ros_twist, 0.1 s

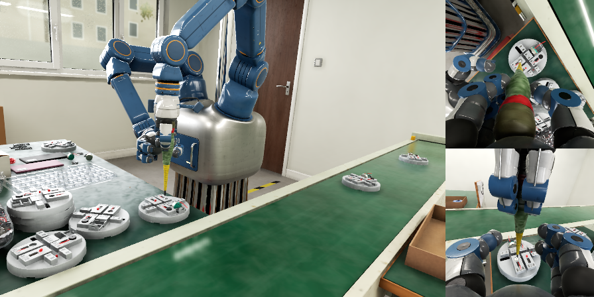R 448 240 138, 36 93 -8, 93 -36 4, 48, tips 0 -36 116, 15 34 117, -15 34 117. L 471 287 184, 0 0 -100, 61 80 0, 17, tips 0 23 115, 16 -22 117, -16 -12 116. Camera 929 907 360, -71 -66 -24, -69 72 8

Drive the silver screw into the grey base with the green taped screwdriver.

right_twist: {linear: {x: 0.044, y: 0.097, z: 0.004}, angular: {x: -0.07, y: -0.03, z: 0.08}}
right_gripper: {position: 0.048}
right_thumb: {thumb_x: 0.000, thumb_y: 0.000, thumb_z: 0.000}
right_index: {index_x: 0.000, index_y: 0.000, index_z: 0.000}
right_middle: {middle_x: 0.000, middle_y: 0.000, middle_z: 0.000}
left_twist: {linear: {x: -0.001, y: 0.000, z: 0.007}, angular: {x: 0.00, y: 0.00, z: 0.00}}
left_gripper: {position: 0.001}
left_thumb: {thumb_x: 0.000, thumb_y: 0.000, thumb_z: 0.000}
left_index: {index_x: 0.000, index_y: 0.000, index_z: 0.000}
left_middle: {middle_x: 0.000, middle_y: 0.000, middle_z: 0.000}
